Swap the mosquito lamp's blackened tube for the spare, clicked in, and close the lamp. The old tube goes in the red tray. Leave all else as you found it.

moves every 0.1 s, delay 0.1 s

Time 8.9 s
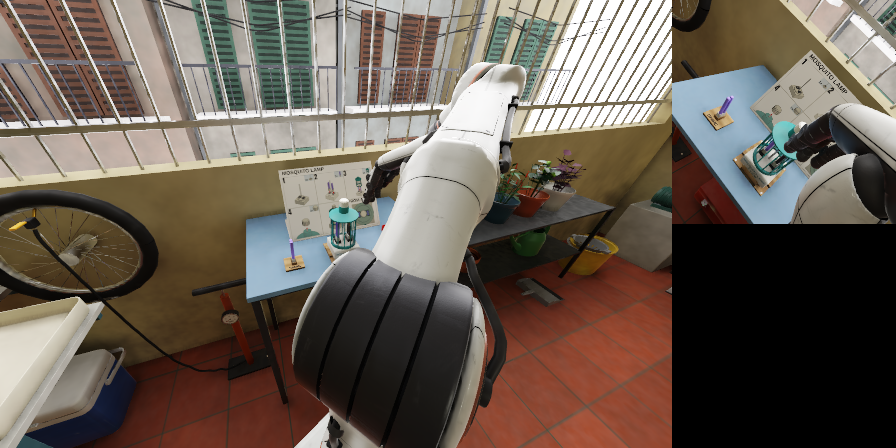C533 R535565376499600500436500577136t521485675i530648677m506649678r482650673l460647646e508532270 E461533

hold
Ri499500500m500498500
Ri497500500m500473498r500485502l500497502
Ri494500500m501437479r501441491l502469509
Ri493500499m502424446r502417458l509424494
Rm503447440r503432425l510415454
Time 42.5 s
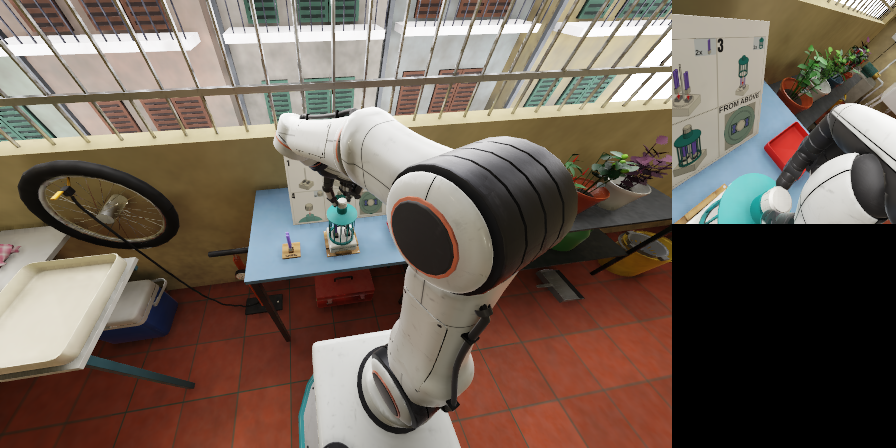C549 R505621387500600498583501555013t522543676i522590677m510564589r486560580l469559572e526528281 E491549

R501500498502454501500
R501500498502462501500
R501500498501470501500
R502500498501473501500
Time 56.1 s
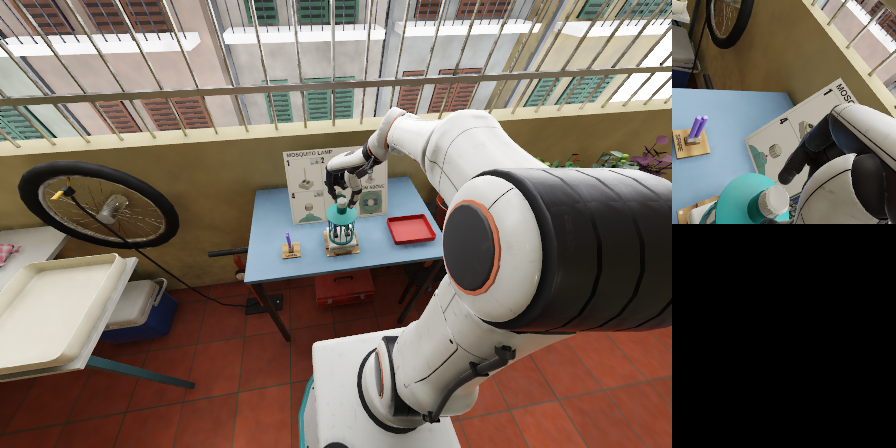C549 R505620386499600498426501568026t522534677i521600678m509562603r486557590l469556581e534526272 E491549

R500499499502524499500m500500502r500500503l500500502
R500499499502521499500l501500502
R500499499502520499500
R500499499501520500500
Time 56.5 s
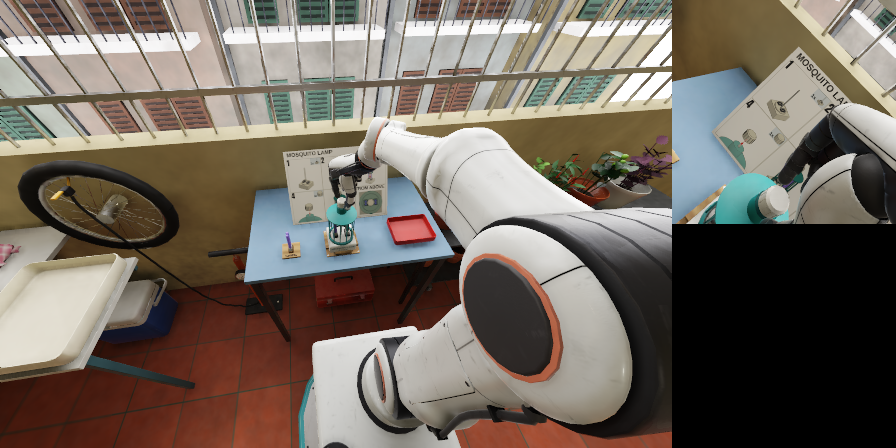C549 R505620386500600499459501591025t522534677i521600678m509561605r486557594l470556584e535526261 E491549

R500499499501520500500
R500500499501520499500
R500499500501519499500
R500499500500519499500
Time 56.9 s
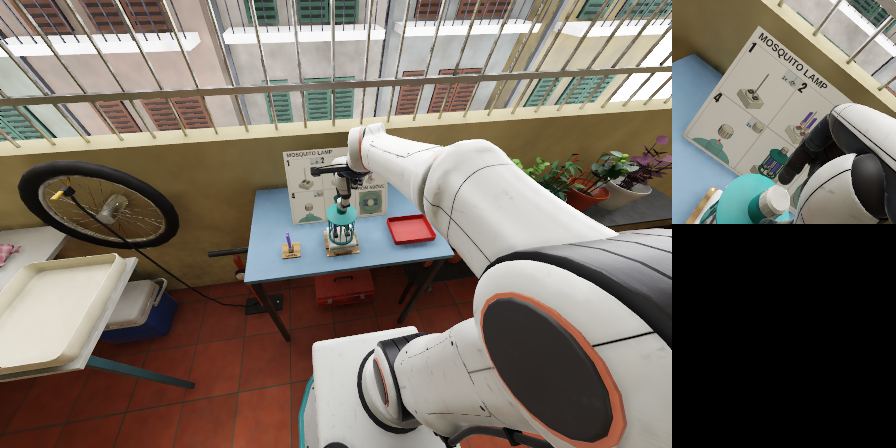C549 R504620386499600500485500599025t522534677i521600678m509561605r486557594l470556584e536526258 E491549

R500500500500520499500
R500499500500520499500
R500499500500520499500
R501500500500526499500
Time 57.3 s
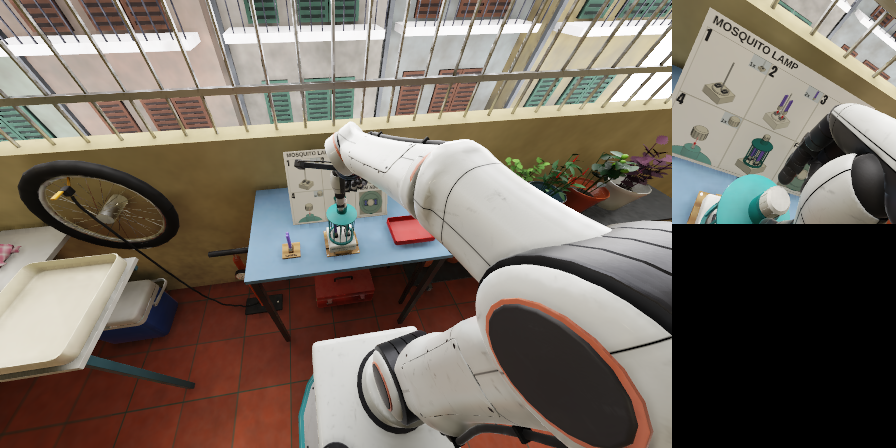C549 R504620386499600500515501599025t522534677i521600678m509561605r486557594l470556584e537526259 E491549

R501500500500532499500
R500499500500535499500
R500500500499540499500
R501500500499546499500
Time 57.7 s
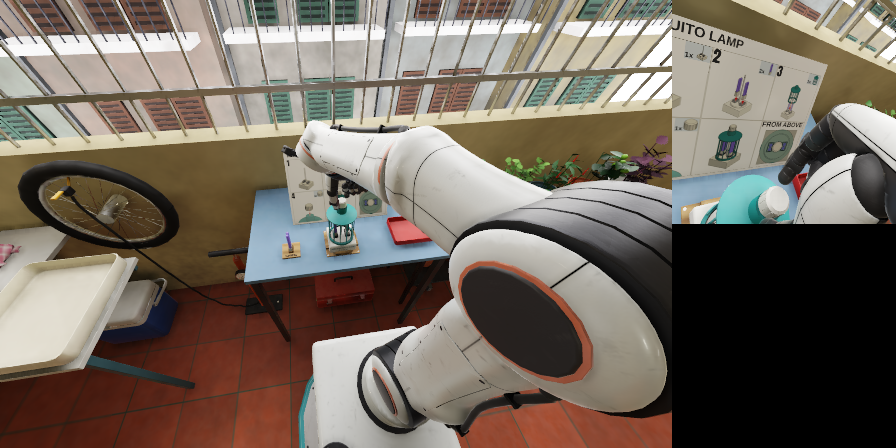C549 R504620386498600501560500580025t522534677i521600678m509561605r486557594l470556584e534526266 E491549

R501501501498549499500
R501501500498551499500
R501501500498553499500
R501501500498555499500
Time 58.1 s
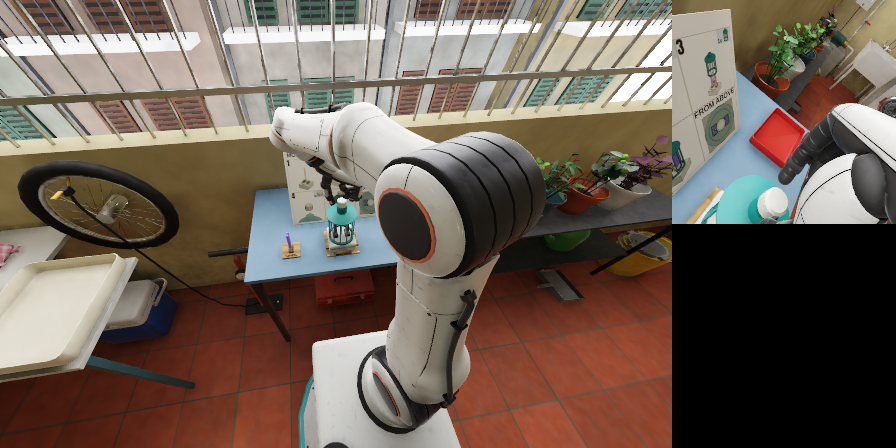C549 R505620386499600502599501517025t522534677i521600678m509561605r486557594l470556584e524528285 E491549

R501502500498557500500
R501502499498557500500
R502501499498557501500
R502501499498558501500
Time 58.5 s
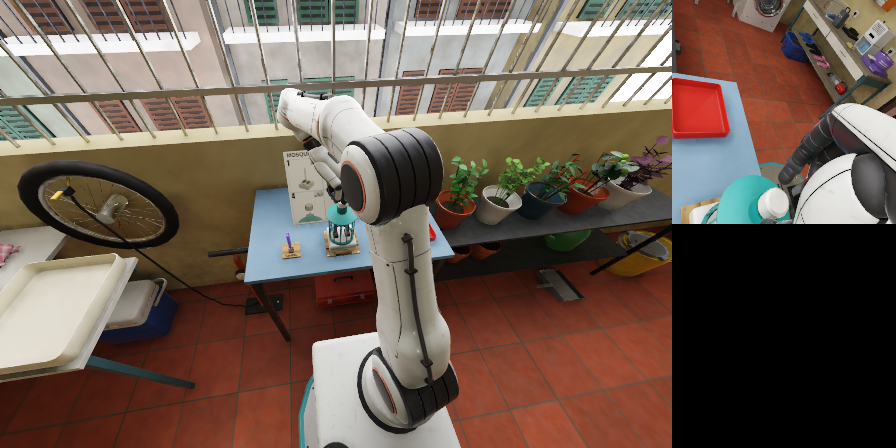C549 R505620386501600502577500436025t522534677i521600678m509561605r486557594l470556584e516538306 E491549

R502501499499555502500
R501501499499550502500
R502500498499544502500
R501500499500533501500
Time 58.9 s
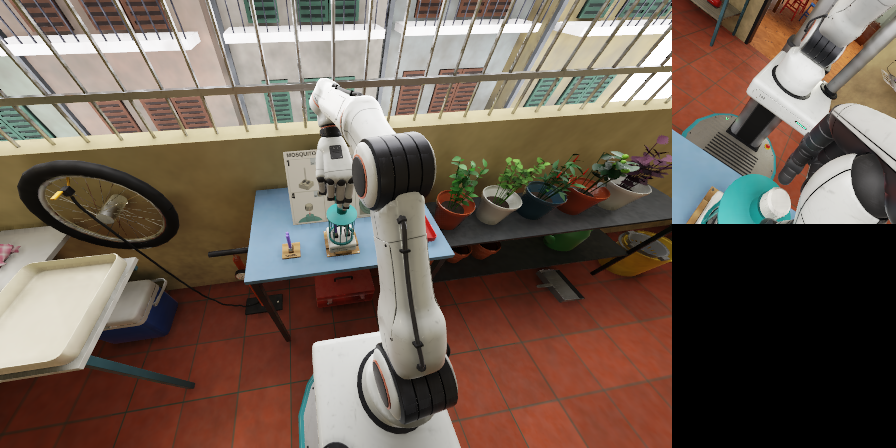C549 R505620386501600500508500400025t522534677i521600678m509561605r486557594l470556584e520545319 E491549

R501499499500516501500
R500498499500504502500
hold
R501499499
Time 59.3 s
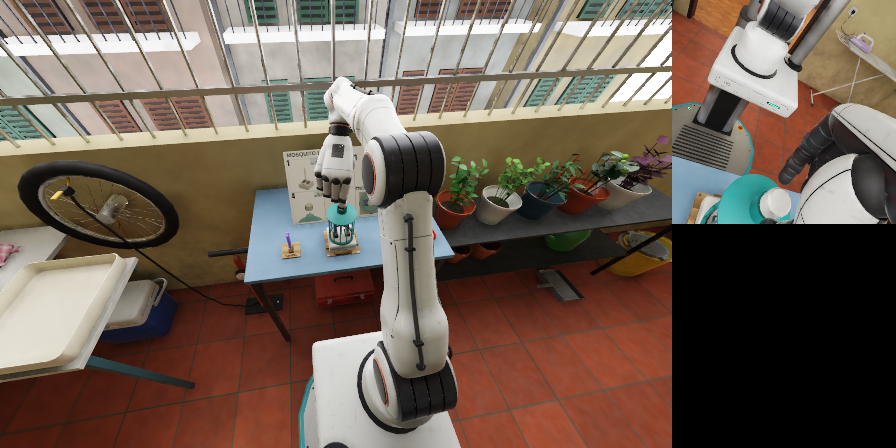C549 R505620386500600500486500401025t522534677i521600678m509561605r486557594l470556584e524545319 E491549

Rt500505500i500495500
R501501499t500511500i500490500
R500501499t500512500i501488500
Rt500502499i500497499
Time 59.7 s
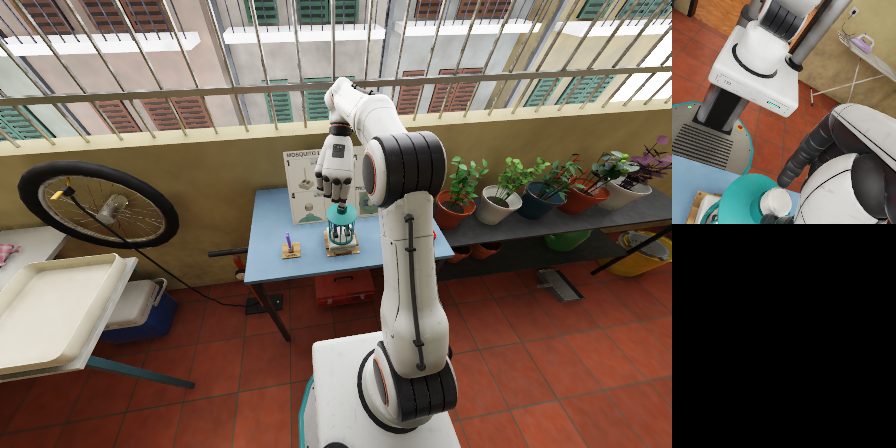C549 R505620386500600500486500401015t522541677i522593678m509561605r486557594l470556584e524544319 E491549

Rt500505498i501495498m500501498r500500497l500500498
R501500499500499500500t500511496i501490496m500499495r500500496l500500496
R501499499500493500500t501514497i502487497m500499495r500500496l501501496
R500499499500483500500t501513497m500500495r500500496l501501496
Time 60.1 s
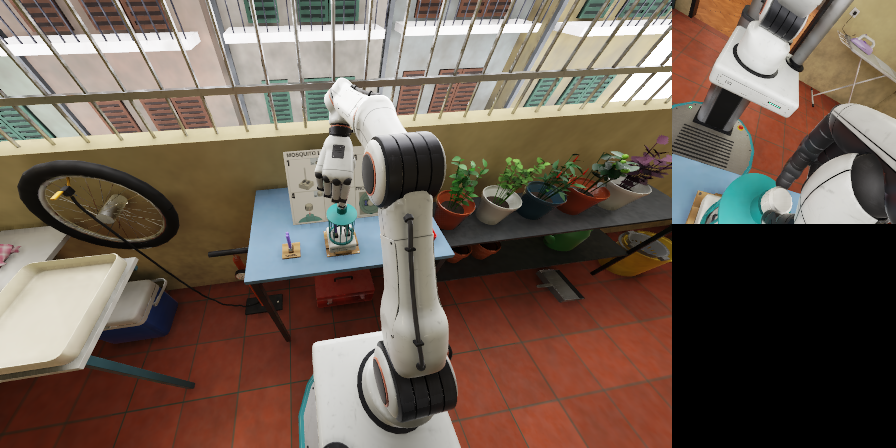C549 R505621386500600500488500401012t522543676i522591677m509561602r486557591l470556581e524545319 E491549

R500499499500471500500m500500495r500500496l501501497
R500499499500459500500m500500496r500501496l500501497
R500500499501451499500m500500496r500501496l500501497
R500500498501447499500m500500496r500501496l500501497
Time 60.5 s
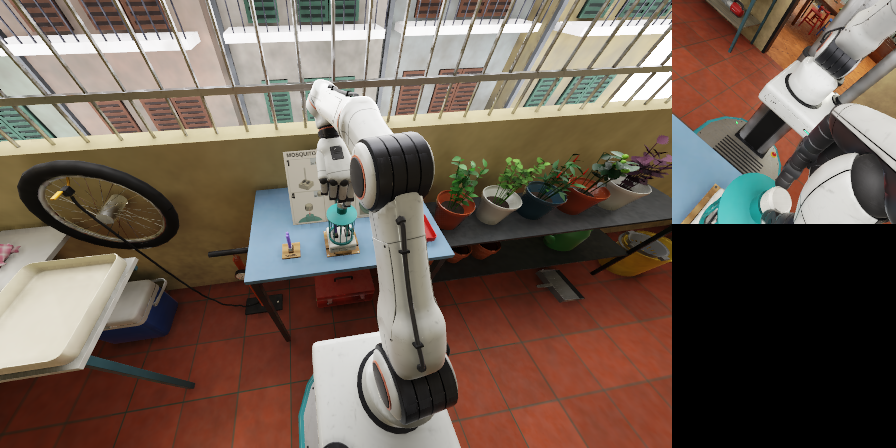C549 R505621386498600500537500407011t522543676i522590678m509561596r486558586l470557577e520544318 E491549

R500499498500445498500m500500496r500501496l500501497
R500500499500444498500m500501496r499501496l500501497
R500500499501443499500
R500500499501444499500m500502498r499502498l500501499
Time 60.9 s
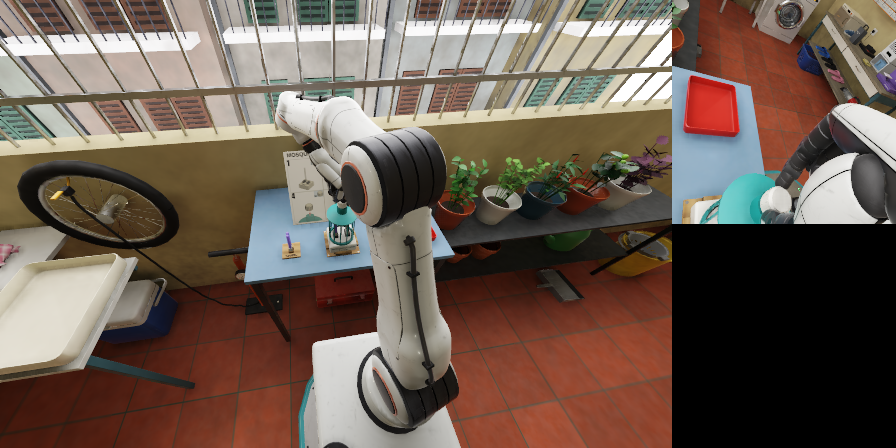C549 R505621386499600499597501476012t523543676i523590678m510562590r486559581l469559573e518534300 E491549

R500500498501445499500
R500499498501446500500
R500499498501448501500
R501500498501450501500
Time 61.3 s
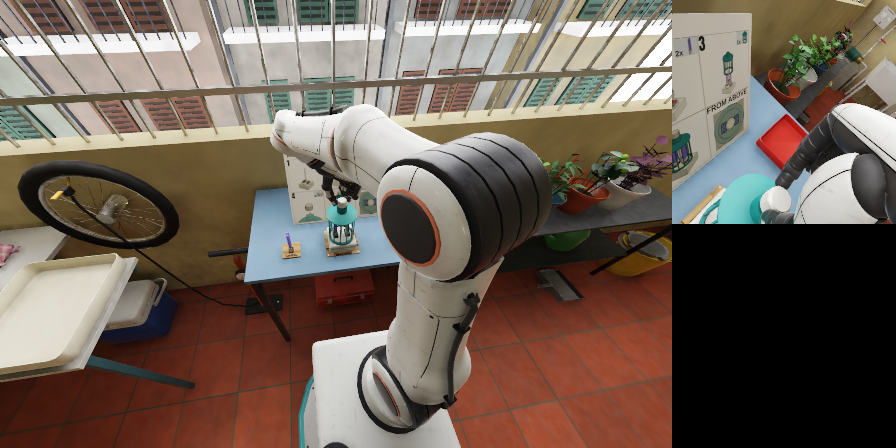C549 R505621387500600498589501546013t523543676i522590678m510564589r485560580l469560572e525528284 E491549

R501500498502451501500
R501500498502458501500
R501500498502467501500
R501500499501471501500
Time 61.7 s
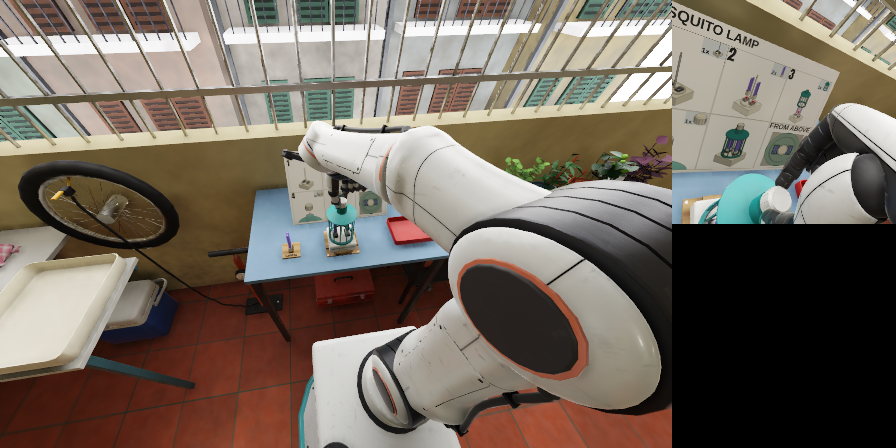C549 R504621387501600499540501592013t523543676i522590678m510564589r485560580l469560572e534526266 E491549

R501500499501473501500
R501500499501475501500
R502500499501478502500
R502500499501480502500
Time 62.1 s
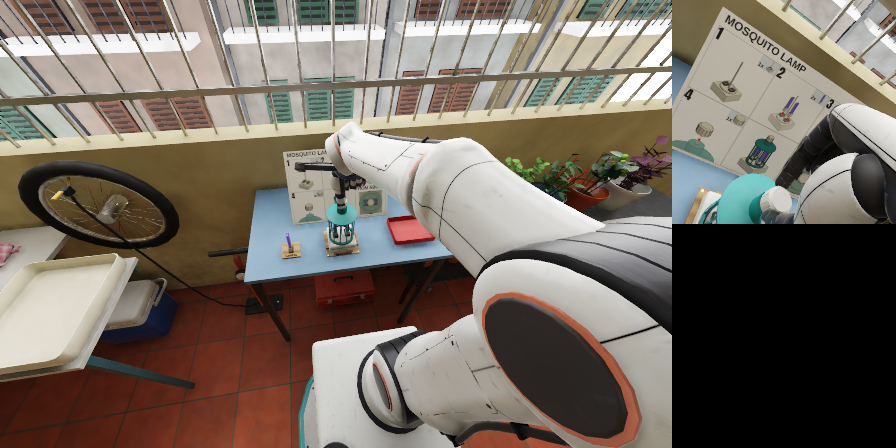C549 R504621386501600499501501600013t523543676i522590678m510564589r485560580l469560572e536526260 E491549

R502500500501481501500
R501500500500481501500
R501500500500480501500
R502500500500479501500
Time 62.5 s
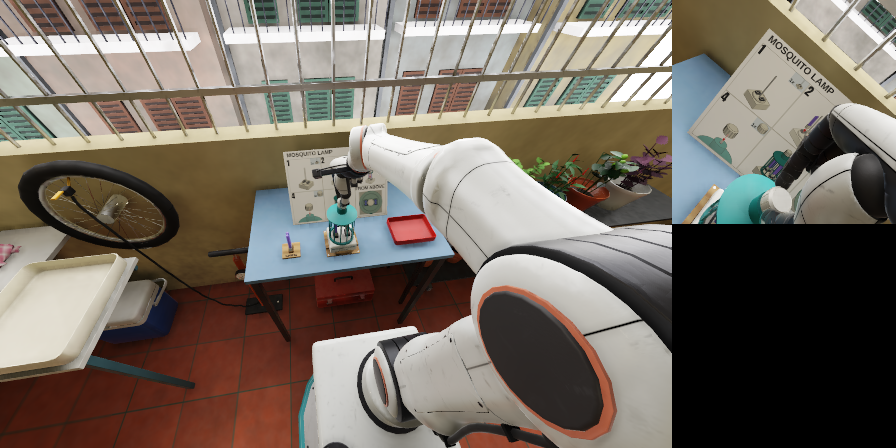C549 R504621386501600500472501596013t523543676i522590678m510564589r485560580l469560572e536526259 E491549

R502500500500479501500
R501500500500479501500
R501500501500479501500
R501500501500478501500
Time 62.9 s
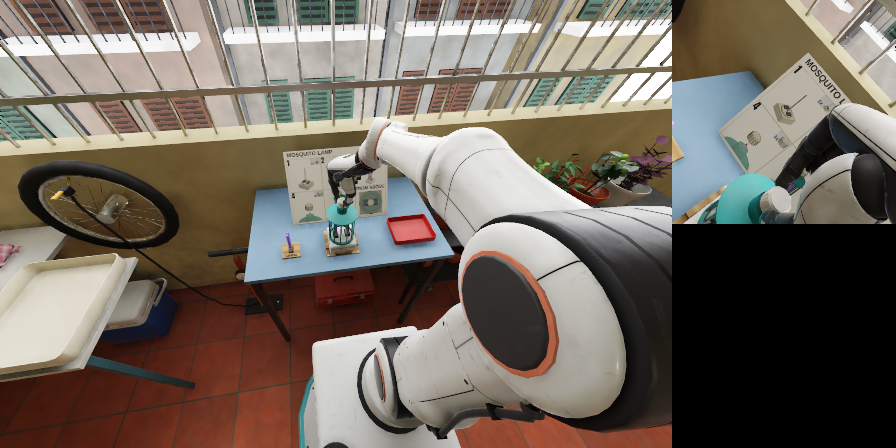C549 R504621386501600500443500582013t523543676i522590678m510564589r485560580l469560572e535526263 E491549

R501500501499474501500
R501500500499469501500
R501500501499467501500
R501500501499464501500
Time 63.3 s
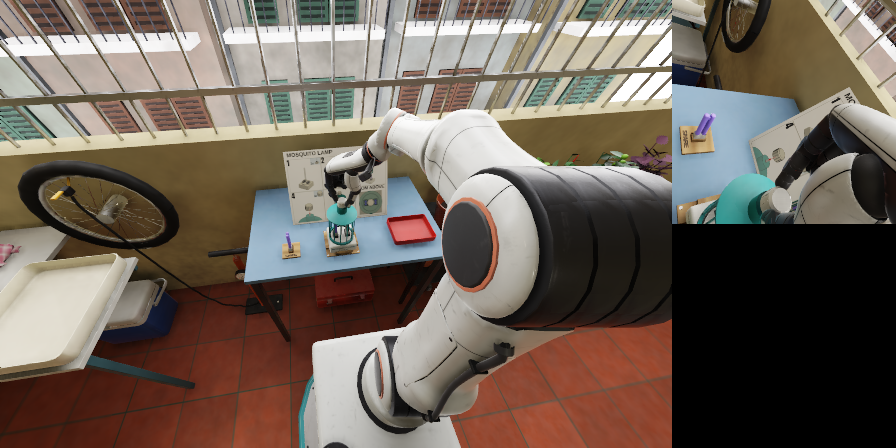C549 R504620386501600501414500551013t523543676i523590678m510564589r485560580l469560572e534526273 E491549

R501500500498458500500
R501499500498454500500
R501499501498453500500
R500500501498454500500
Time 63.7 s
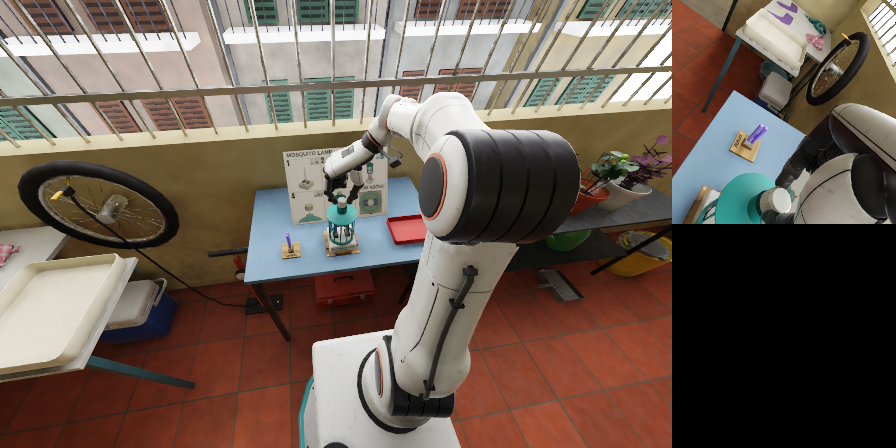C549 R504620386500600502402501480013t523543676i523590678m510564589r485560580l469560572e535531296 E491549

R500500501497468500500
R500500500497487500500
hold
R500499499
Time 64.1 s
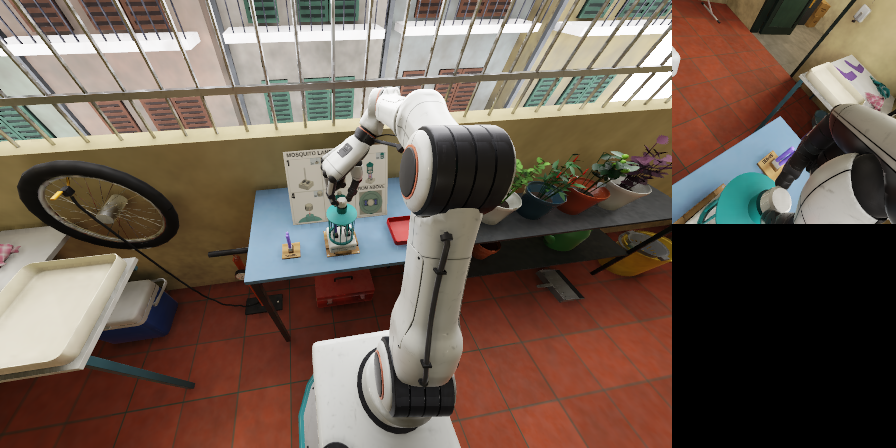C549 R504620386500600501412500453013t523543676i523590678m510564589r485560580l469560572e534535305 E491549

hold
hold
hold
R500498499
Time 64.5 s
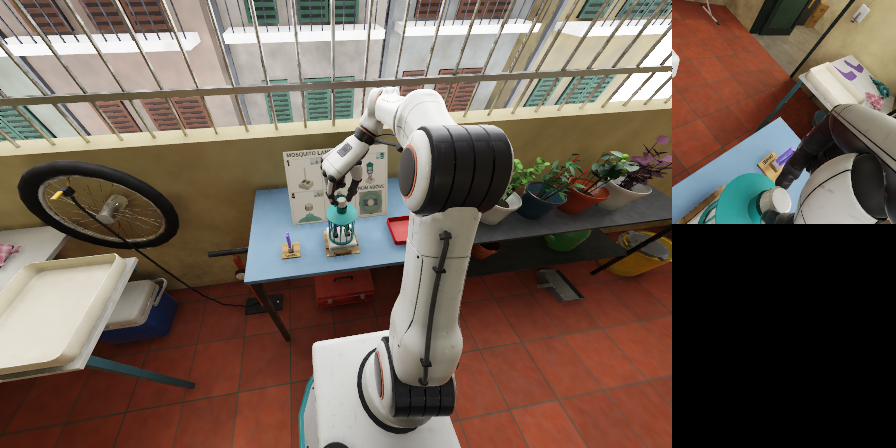C549 R504620386500600500412500453013t523543676i523590678m510564589r485560580l469560572e534535306 E491549

R500497499
hold
R501498499
hold
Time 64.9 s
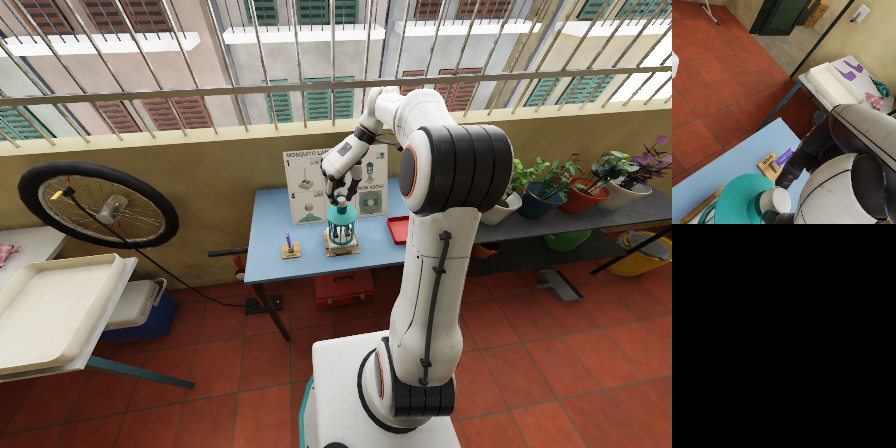C549 R504619386500600500412500453013t523543676i523590678m510564589r485560580l469560572e534535306 E491549

hold
hold
R501489499t500510497i501490497r500501499
R502479499500501500500t499508498i500492498
R508478501500506500500t499507498i500494498
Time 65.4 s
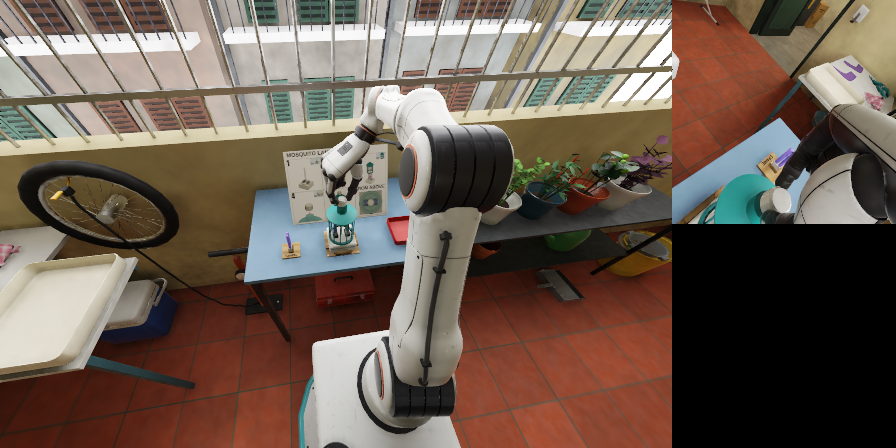C549 R504618386500600500412500453013t522543676i522590678m510564589r485560580l469560572e534535305 E491549

R515484503500513500500t500506499i500495499
R520495505500522500500t501505499
R522504506501529500500i501495499
R524510506501532500500t501504499r500500501
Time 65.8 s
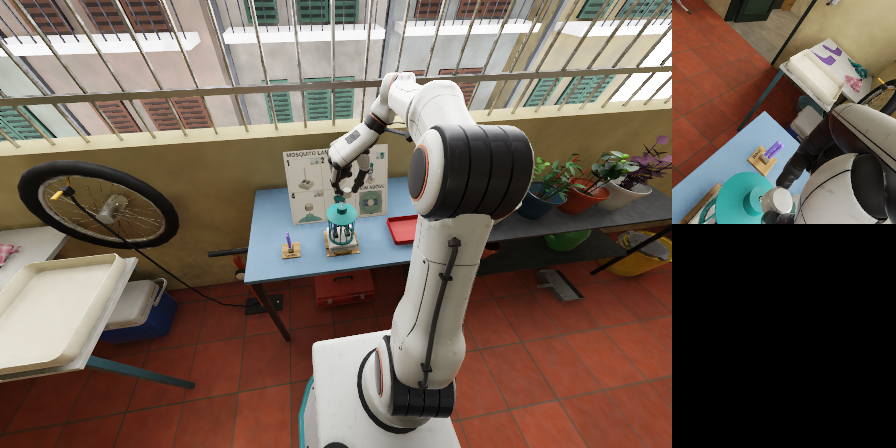C549 R510612388500600499404500471013t521543676i521591678m510564589r486561579l469560572e536533301 E491549

R526512506501532500500t500504499i501495499m500500501l501499501
R527513507502532500500
R526513507502532500500i500496499m500500502r500500501l501499501
R525515506502533500500
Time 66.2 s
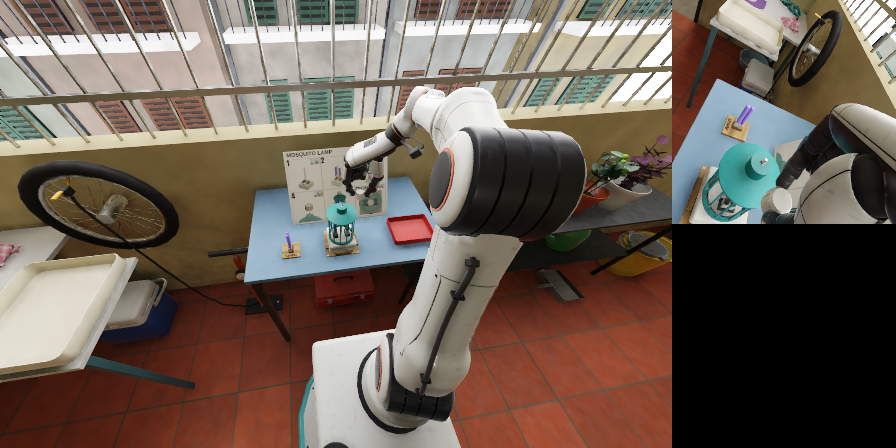C549 R520617392500600499402500519014t522542676i522591678m510563590r486561580l469559573e538530292 E491549

R523517506502532499500
R520519505502532499500i501494499l501500501
R518521505502531499500r500500501
R517528504502522499500m499500501
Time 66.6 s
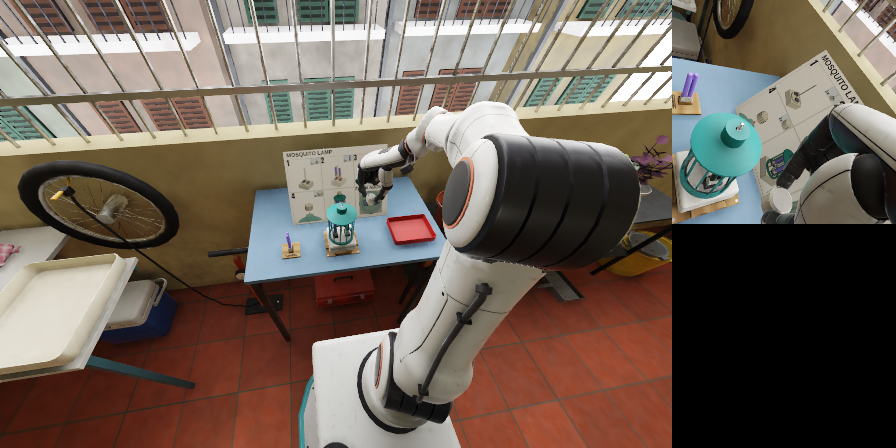C549 R530625395499600498423500563014t521542676i522591678m510563591r486560581l469559574e538528284 E491549

R516537504502512499500
R512545503
R507549501
R503550499501500499500
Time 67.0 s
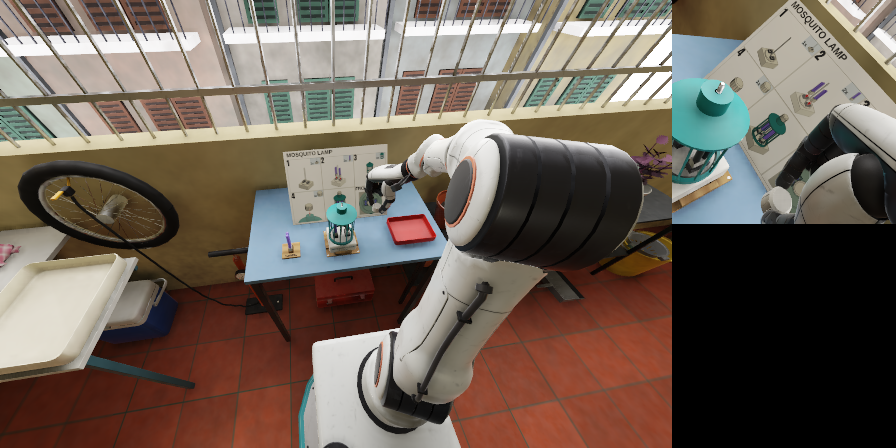C549 R537642398499600499439500579013t521542676i522591678m509563592r486560582l470559574e540529289 E491549

R501549499
R500546498
R499542498
R499532498
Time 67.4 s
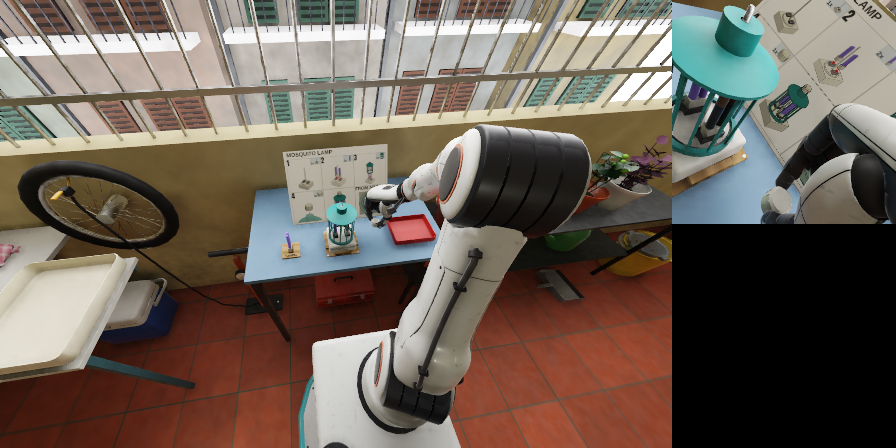C549 R538661398499600499439500579013t521542676i522591678m509563592r486560582l470559574e543532297 E491549

R500522499
R500514499
R500510499
R499504499
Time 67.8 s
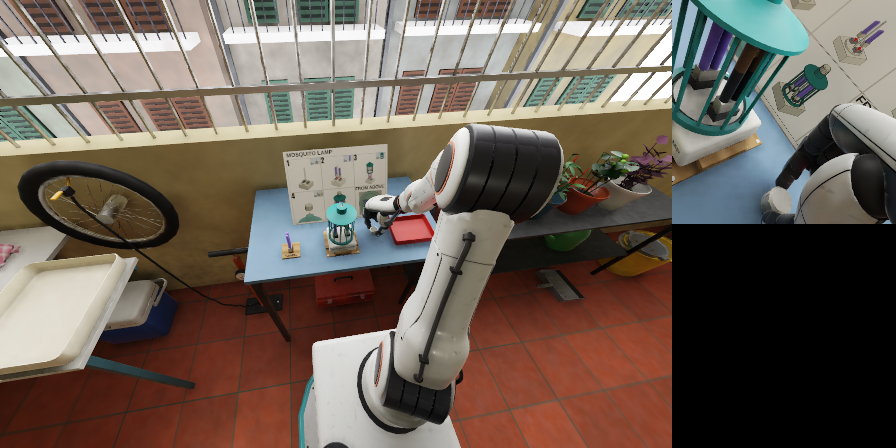C549 R538672397500600499439500579013t521542676i522591678m509563592r486560582l470559574e544535304 E491549

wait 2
Rt501504499i500497499
R500499499t500501500i500499500
Rt500499500i500501500
R500497499i500501500
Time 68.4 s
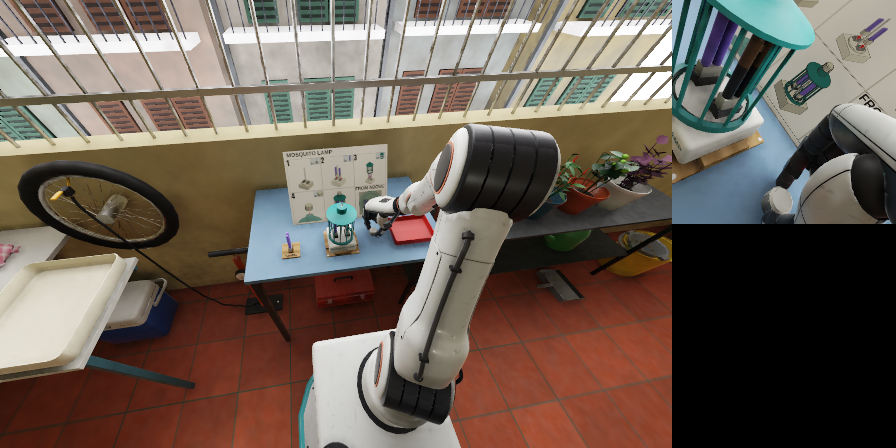C549 R538673398500600500439500579014t521542676i522592678m509563592r486560582l470559574e544535304 E491549

R500489499t500498500i500502500
R500479499t500497500i500502500
R500468499t500494500i500506500m500499502r500499502l500499502
R500460499t500489500i499511500m500500503l499500504
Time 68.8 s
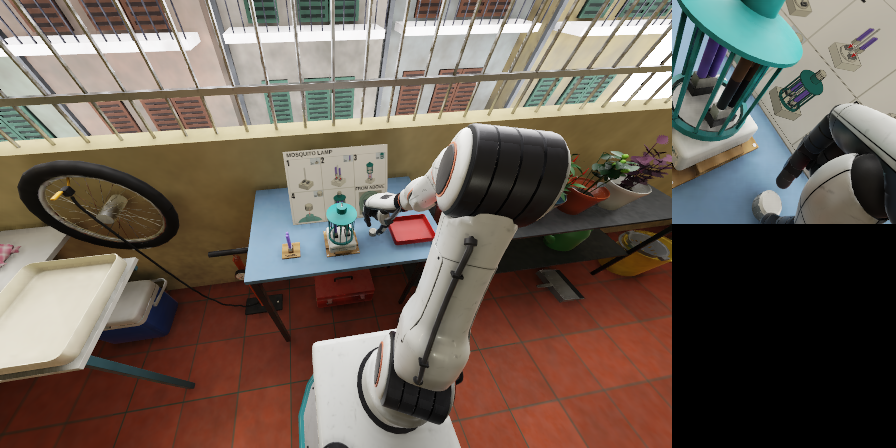C549 R538667397500600500439500579019t521539676i522594678m509563592r486560582l470559575e544534301 E491549

R500454499t500489500i499511500m500497506r500499503l500500505
R499452499m500499509r500499503l500500504
R496452498m500500508l501497505
R493453497499501500500m500501506r500500503l501498504
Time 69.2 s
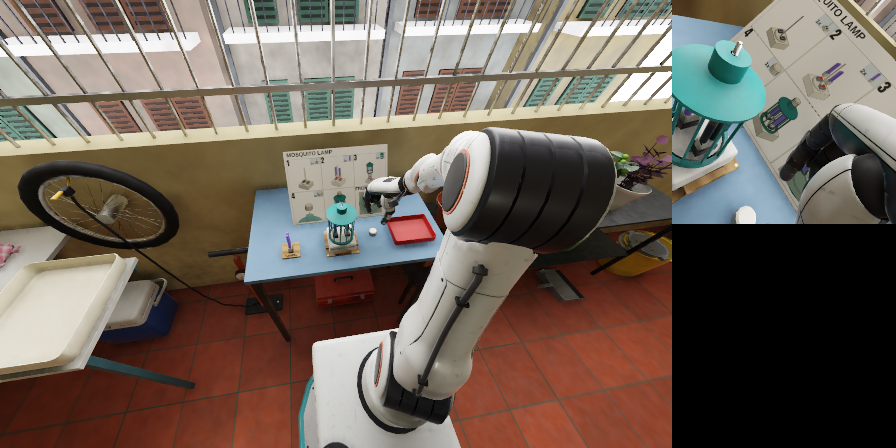C549 R537647397500600501439499579035t521527676i521606678m509561601r486559586l469558580e540529290 E491549

R486455495499505500500r500500503l501498504
R480460493499509500500m500500502
R477468492500513500500r499500503
R478478492500515500500r499500503
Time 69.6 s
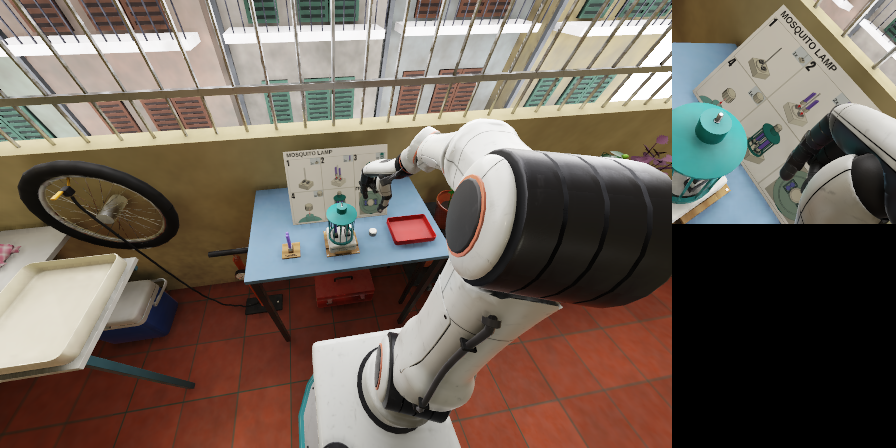C549 R530629395500600500447500585036t521527676i521606678m509562605r486558590l470555585e536527277 E491549

R477483492500515500500
R477485492500514500500r500499502
R478487492500513500500
R479489492500512500500
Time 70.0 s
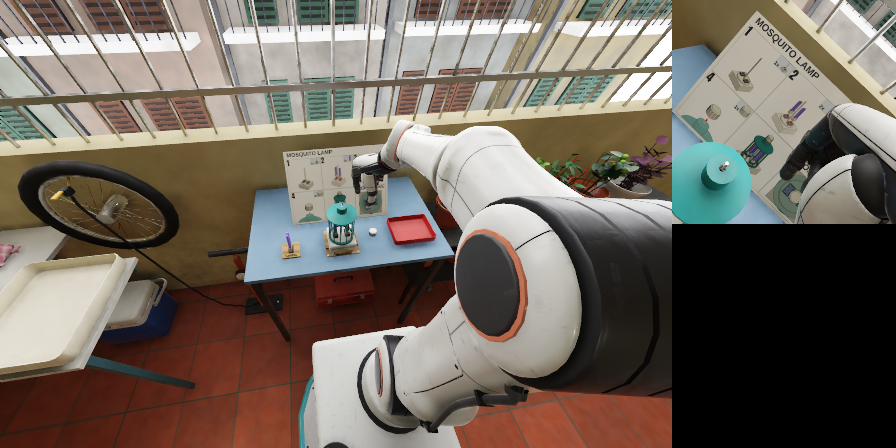C549 R521622392500600500467500594036t521527676i521606678m509562605r486558593l470555585e534526265 E491549

R479490492500511500500
R478490493500511501500
R478491493500512501500
R479491493500512500500
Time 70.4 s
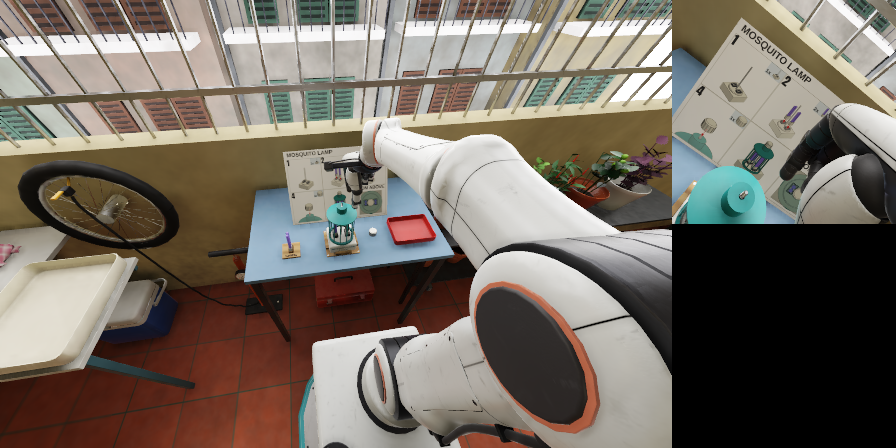C549 R511618389500600500485500599036t521527676i521606678m509562605r486557593l470555585e535526258 E491549

R482492493500510500500
R486493495500508500500
R492496497
hold
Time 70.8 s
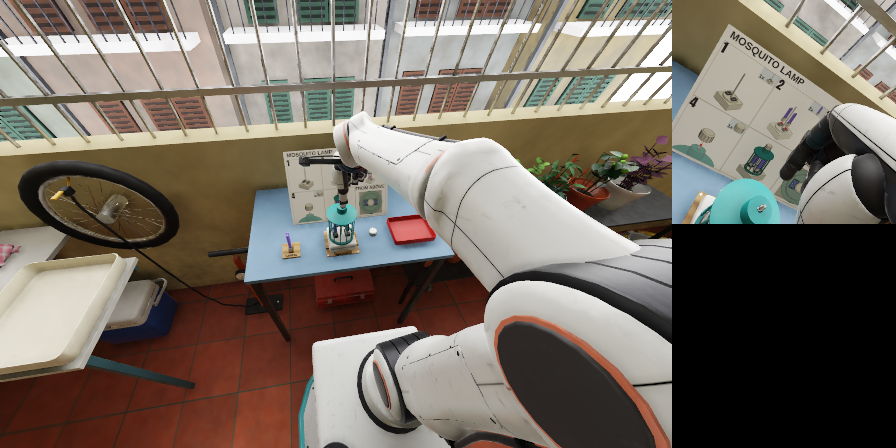C549 R504615386500600501499499600036t521527676i521606678m509562605r486557593l470555585e537526256 E491549

hold
hold
R501499500
hold
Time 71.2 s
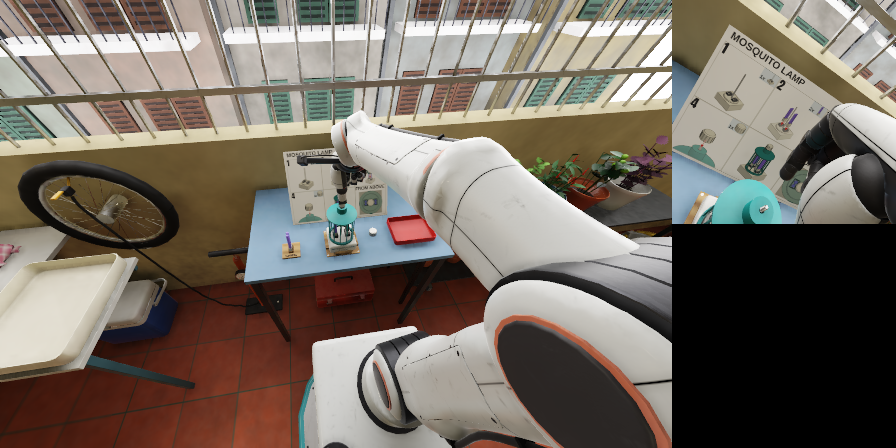C549 R504615386500600500499500600036t521527676i521606678m509562605r486557593l470555585e537526256 E491549

R501504500
R501513500
R501520500500501501500
R501524500
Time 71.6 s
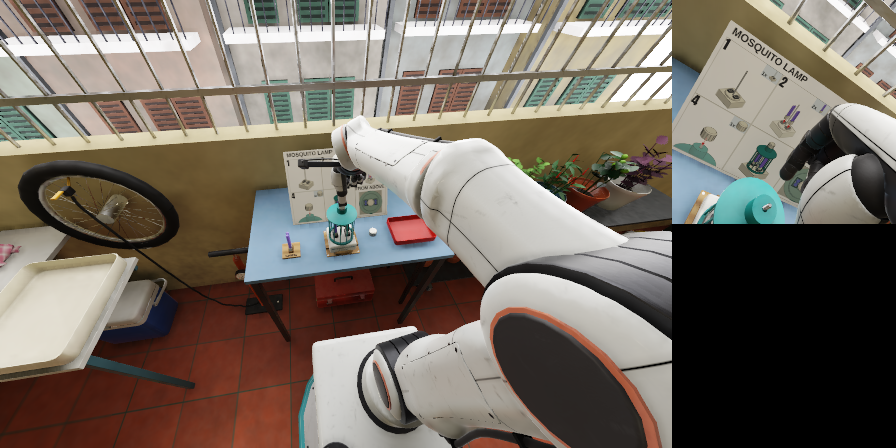C549 R504618386500600500499500600036t521527676i521606678m509562605r486557593l470555585e537526257 E491549

R501523500
R501519499
R501511499
hold
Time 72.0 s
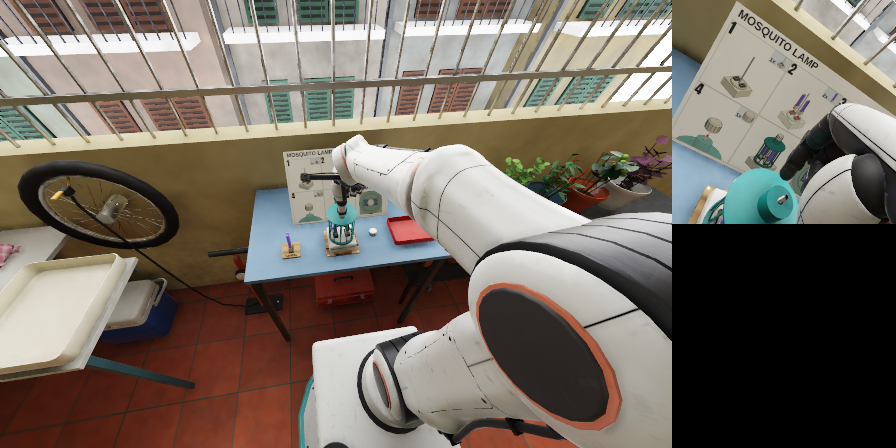C549 R504627386500600500499500600036t521527676i521606678m509562605r486557593l470555585e536526260 E491549

hold
hold
R500500500
Rt500503500i500496500
Rt500508500i500491500
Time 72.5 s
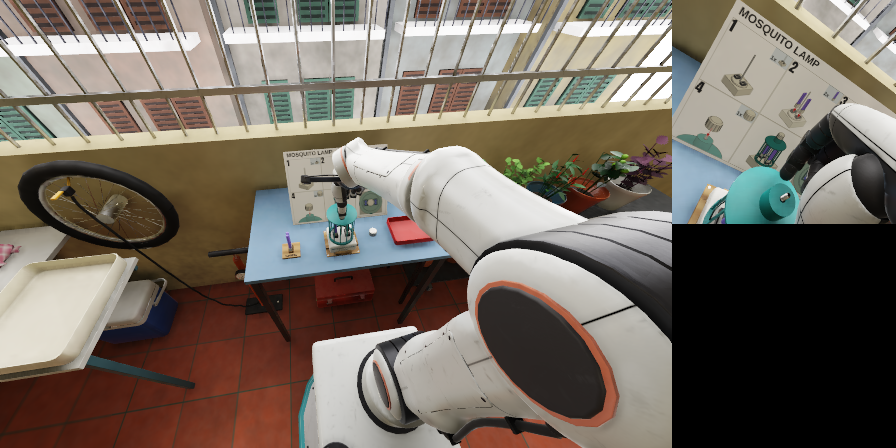C549 R504628386500600500499500600036t521527676i521606678m509562605r486557593l470555585e536526261 E491549

Rt500512500i500487500
Rt500511500i500487500
Rt500510500i500493499
Rt500499500
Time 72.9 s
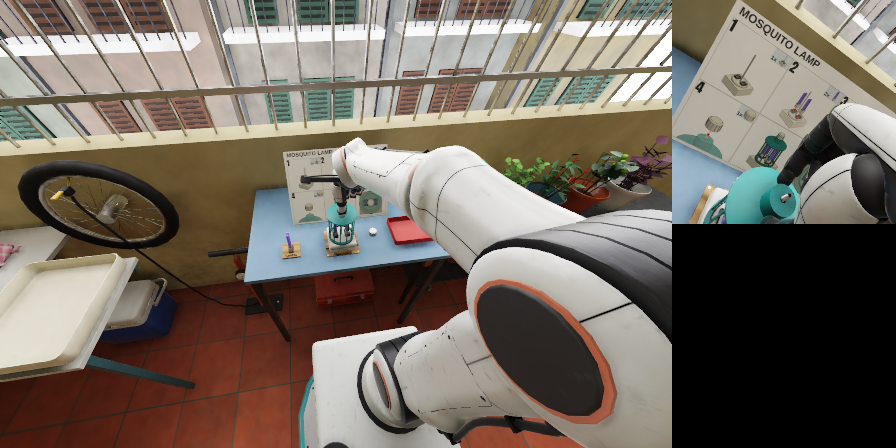C549 R504628386500600500499500600018t521538676i521594678m509562605r486557593l470555585e536526261 E491549

Rt501503499i501492498m500500499r500500499l501500499
Rt501510497i502485496m500499495r500500496l501500496
R501499499t502517495i503482495
R501498499m500500495r500500496l501501496
